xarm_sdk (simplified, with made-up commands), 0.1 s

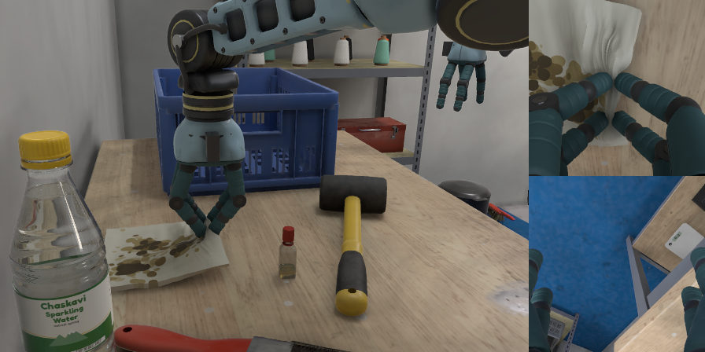R 505 -236 120, 0 0 -100, 0 100 0, 112, tips 19 -66 131, 19 66 131, -19 66 131, -19 -66 131. L 546 466 45, 1 0 -100, -58 -81 -1, 0, tips 18 5 131, 19 -11 131, -19 -14 130, -19 3 130. Camera 119 844 296, 63 -71 -32, -74 -67 2
right.set_servo_cartesian([505.3, -235.6, 119.5, -179.9, -0.2, 179.9])
right.set_gripper_position(850)
right.move_thumb(18.6, -65.8, 131.2)
right.move_index(18.6, 65.7, 131.2)
right.move_middle(-18.6, 65.7, 131.2)
right.move_ring(-18.6, -65.7, 131.2)
left.set_servo_cartesian([545.9, 466.5, 44.5, -179.7, -0.4, -35.6])
left.set_gripper_position(3)
left.move_thumb(18.3, 5.5, 130.8)
left.move_index(18.6, -11.1, 131.0)
left.move_middle(-18.6, -14.1, 129.9)
left.move_ring(-18.6, 2.6, 130.5)

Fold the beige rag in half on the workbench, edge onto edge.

right.set_servo_cartesian([504.9, -235.8, 119.6, -180.0, 0.0, 179.9])
left.set_servo_cartesian([543.2, 463.2, 74.8, -179.9, -0.2, -35.6])
left.set_gripper_position(0)
left.move_thumb(18.3, -20.5, 113.8)
left.move_index(18.6, 27.9, 103.3)
left.move_middle(-18.6, 21.6, 106.4)
left.move_ring(-18.6, -31.4, 102.5)
